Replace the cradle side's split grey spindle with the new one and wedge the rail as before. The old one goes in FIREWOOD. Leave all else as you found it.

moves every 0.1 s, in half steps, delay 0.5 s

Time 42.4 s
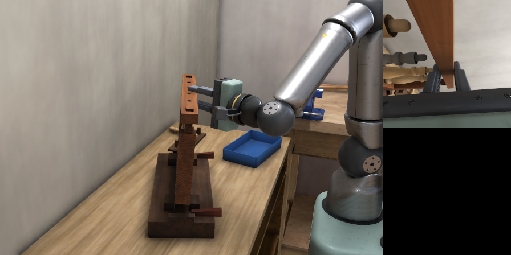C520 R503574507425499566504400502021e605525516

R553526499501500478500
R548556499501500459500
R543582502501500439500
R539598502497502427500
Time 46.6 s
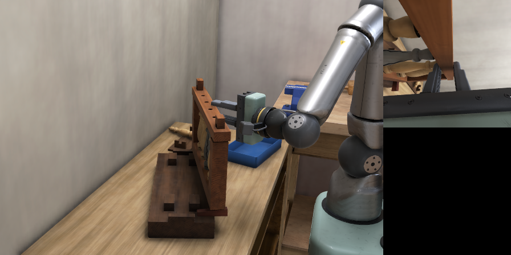C520 R517584508425502566499400502021e611524516

R498496499496502509500
R498496499496502509500
hold
hold
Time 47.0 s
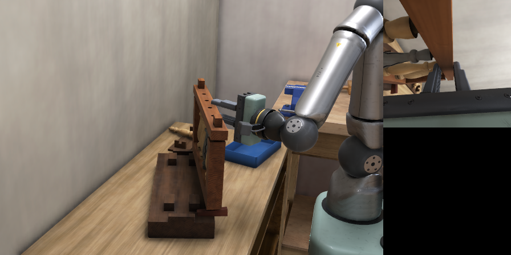C520 R517584508426498568504400502021e608524515

hold
R494498499
R486498498499502502500
R483498499
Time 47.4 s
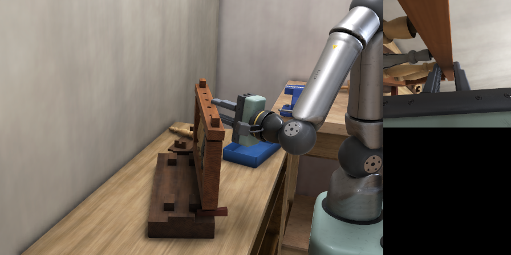C520 R516583508427496569509400503021e606525515

R483498499498502504500
R483498499497502503500
R482498501
R485500500499502502500
R483500499
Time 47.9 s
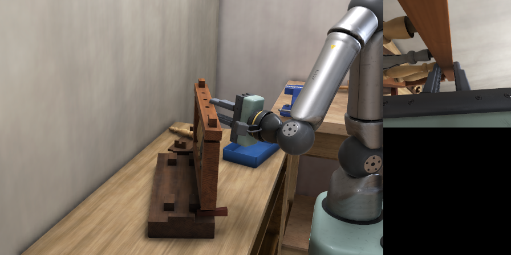C520 R514583507428496569508400503022e604525514

R482500501499502502500
R484496502
R483494499499502502500
R484496497
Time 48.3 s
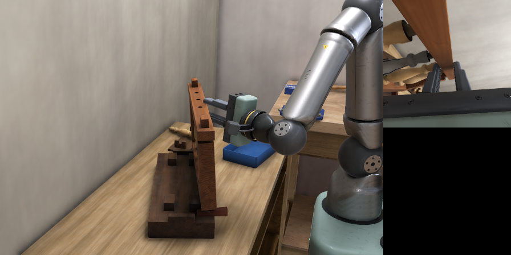C520 R511583507429496570509400503022e600526514

hold
R497496501
hold
hold
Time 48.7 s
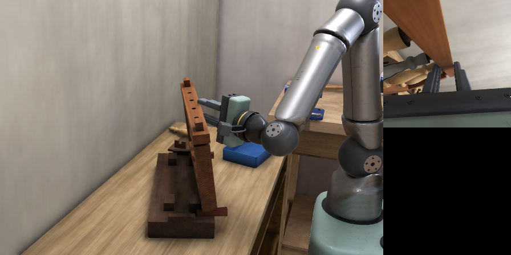C520 R507583507430496571509400503023e597526513

hold
R502496501499502502500
R503494503498502499500
R504492506497500497500
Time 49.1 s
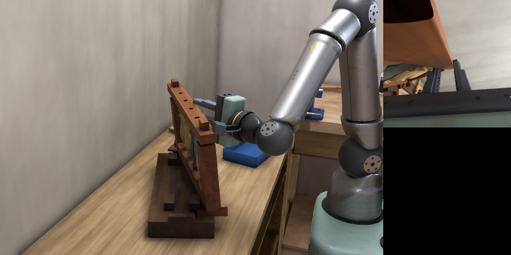C520 R506583507430497572508400503023e596527513

R504492506498500495500
R505492504498500495500
R505492504497500497500
R504492506497500497500
R502494505498500495500
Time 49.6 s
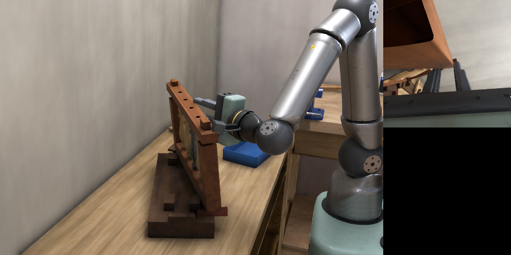C520 R506582507431498572507400504022e597526514

R504494506497500497500
R504494506497500497500
hold
R502496501
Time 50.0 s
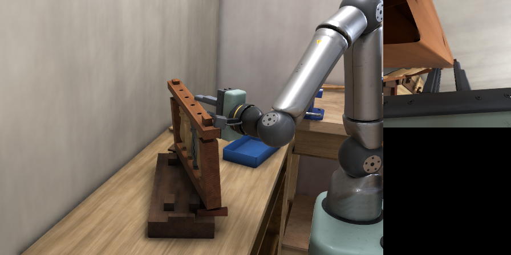C520 R507581508431502572503400505022e601525515

hold
hold
R501494503496502500500
R500492504
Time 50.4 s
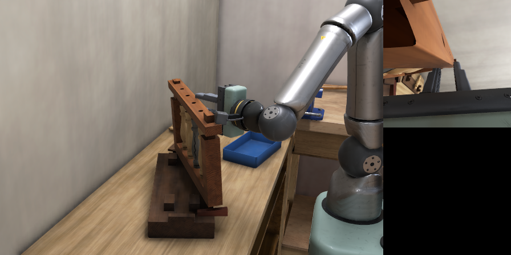C520 R507580509431505572499400506022e604525515

R498492505495502502500
R497494503497504503500
R495498502497506501500
R494498499497508501500
R493498501497510501500
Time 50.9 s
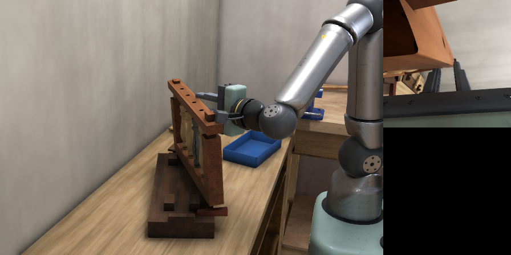C520 R507580510431507572498400508022e605525516

R492498499497508501500
R492498499497508501500
R492498499497508501500
R491498500497508501500
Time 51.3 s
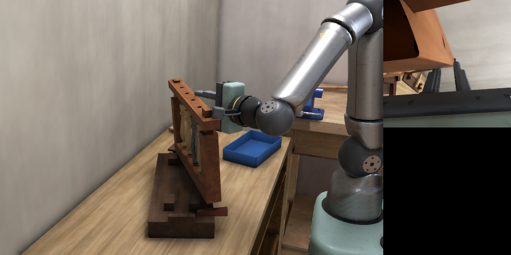C520 R506579510434507575499400509022e602525515

R493498501498508504500
R494498499498508504500
R494498499499508502500
hold
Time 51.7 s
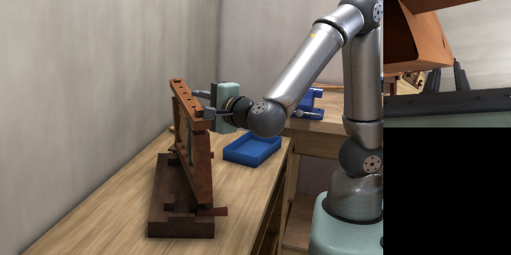C520 R505579510439507579500400509022e597526514

hold
hold
hold
R497496497499502502500
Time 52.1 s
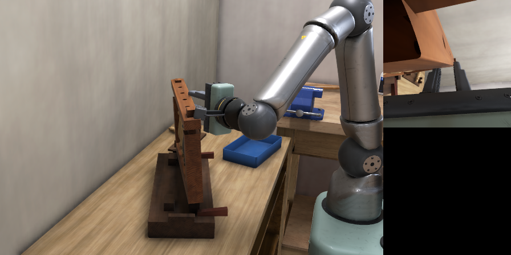C520 R503579510444507583501400509022e592528513

R496498494499504502500
R495498491501506503500
R497498492
R497498492502504501500
R499500493
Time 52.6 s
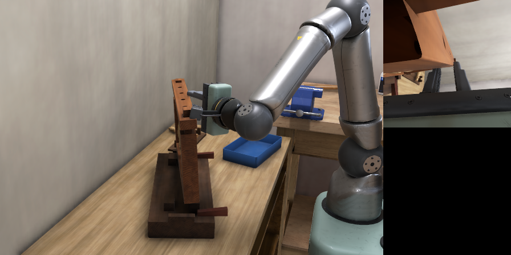C520 R503580510445507584502400509022e591528513

R498500495501502503500
R498500495501502503500
hold
R501496498
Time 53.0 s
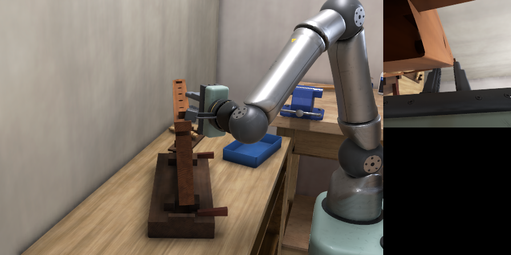C520 R501580509449506586502400508022e587529512

hold
hold
hold
R502496501502500505500
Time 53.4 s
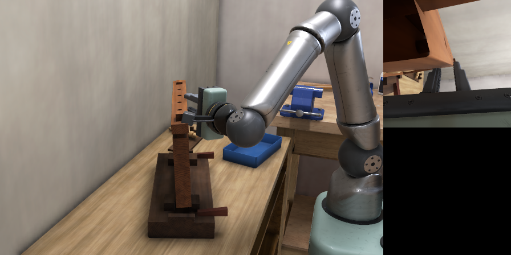C520 R501581507450505587502400507022e585530511

hold
R501496503505498504500
R502496505505498502500
hold
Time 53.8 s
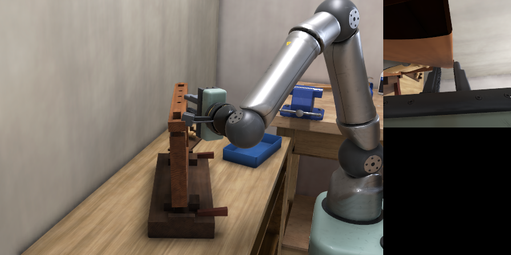C520 R501581507450505587502400507022e585530511

R503498503504500502500
hold
hold
hold
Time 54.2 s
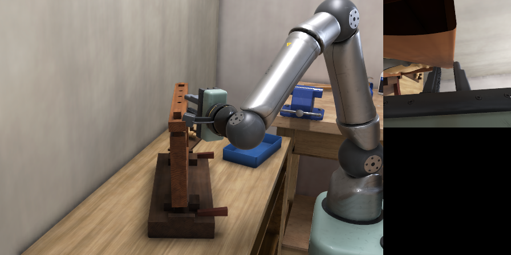C520 R501581508449503586503400505022e585530511

R502496501503498503500
R504496502
R504498502503498503500
R502500501
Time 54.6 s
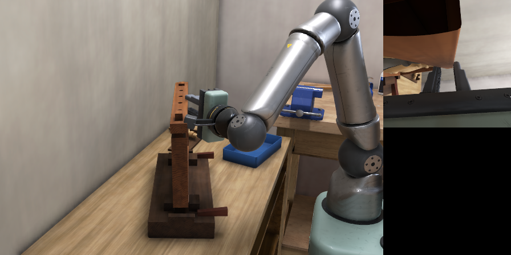C520 R501581508449502586503400504022e585530511

R501502498503500503500
R501502498
R501502498503500503500
R503500499503500503500
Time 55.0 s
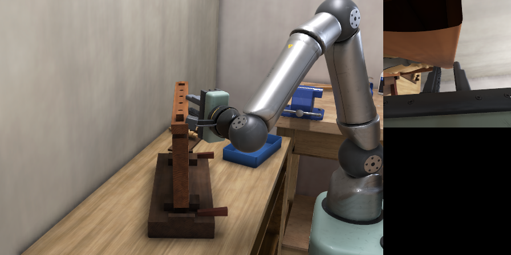C520 R502581509448501586504400503022e585530511

hold
hold
hold
hold
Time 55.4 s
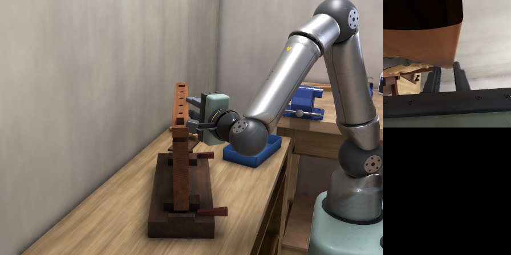C520 R502583508448499586504400502022e584530510

hold
R502494501
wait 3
R501498498503500503500
R502502496
R502504496505500504500
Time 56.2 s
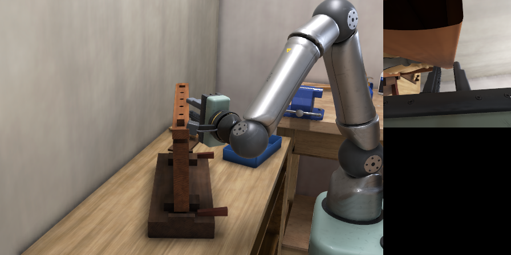C520 R502583508448499586504400501022e584530510

R503504497
R503504497504500502500
R503504497503500499500
R502504496502500496500
R501504498500500496500
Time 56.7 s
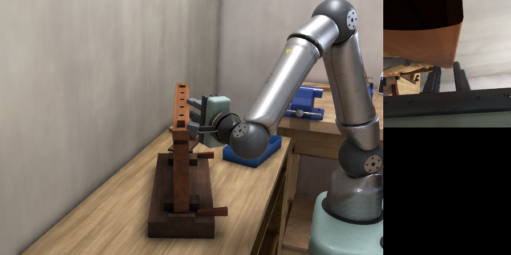C520 R502584508448498586505400500022e583531510

R502504501500498496500
R503506499498498495500
R500506500498500495500
hold
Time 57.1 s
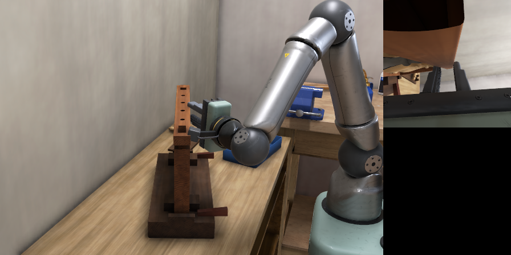C520 R503586507448497585504400499021e581531509

R500502500
hold
R500496500501500503500
hold
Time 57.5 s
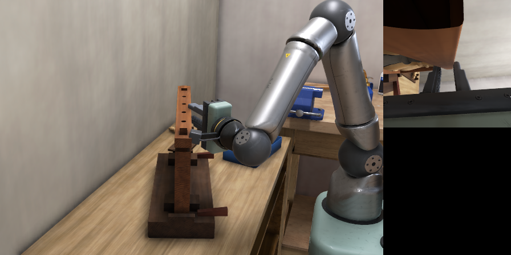C520 R503587507448499585500400499021e582531509

hold
hold
hold
hold
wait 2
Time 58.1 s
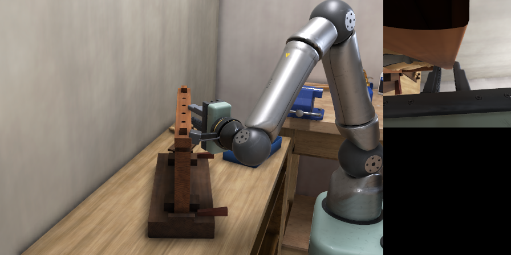C520 R503587507448500585500400499021e582531509

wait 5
R500500500500500500512
hold
hold
hold
R497502501500494500500
R493504501499484497500
R489504504497476497500
R487504505497472497500
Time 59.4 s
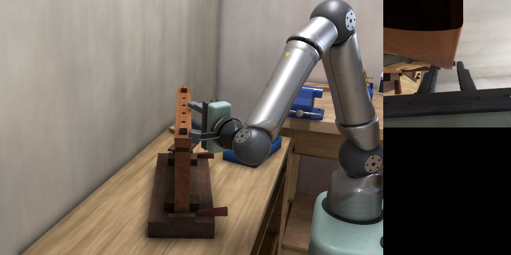C520 R503587507448500585500400500033e582531509

R488502503496472498500
R488502501498474499500
R490500502498480499500
R496500500498490499500
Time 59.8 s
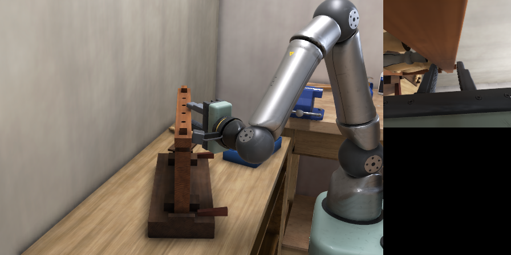C520 R502587507439501579499400500033e586529511

hold
hold
hold
R499496502504500502500
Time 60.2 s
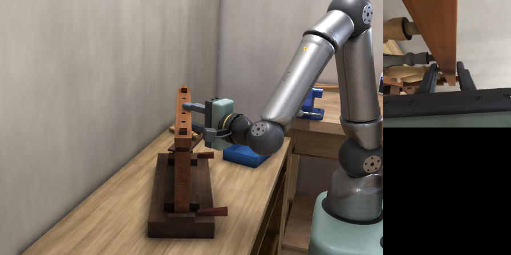C520 R499588508425503566498400501033e594527514

R497492501507500503467
R498494499
hold
hold
hold
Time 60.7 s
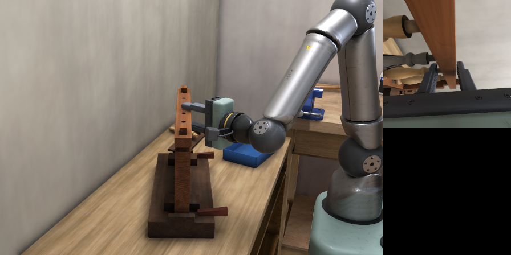C520 R499587508424502565498400501033e595527514

hold
R500498500499500502500
R500496500497500503500
R500496500495500502500
R500494500
R500492500493500501500
R500490500
R500490500495500502500
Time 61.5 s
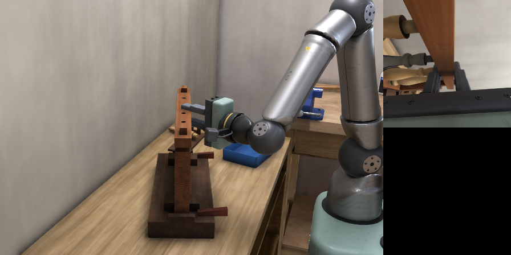C520 R499587508424500566499400499021e594527514

R500488500
R500488500
R500490500
R502492501
hold
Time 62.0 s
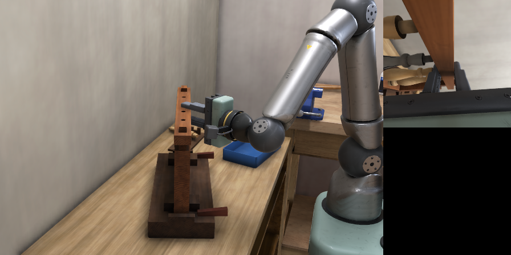C520 R499586508424502565499400501021e596526514

R500496500
hold
R500494500
R502492501
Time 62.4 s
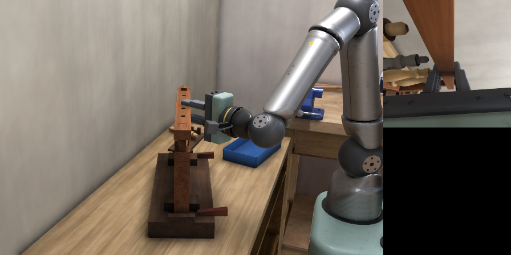C520 R499584508425503566499400504021e597526515

R502490501505500502500
R500488500
R499486502507500503500
R501486503
R501484503
R501484503
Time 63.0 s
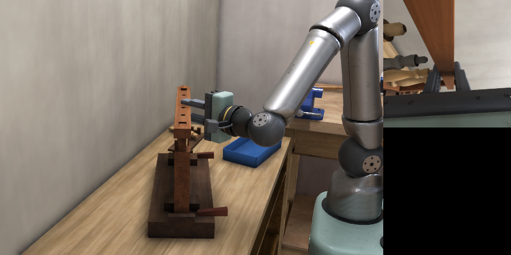C520 R499584508424503565499400503021e598526515

R500482504
R499486502
hold
hold
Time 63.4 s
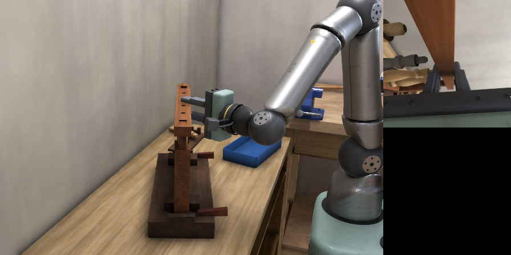C520 R499582507424502565500400502021e599526515

hold
hold
R500498500499500502500
R500500500497500503500
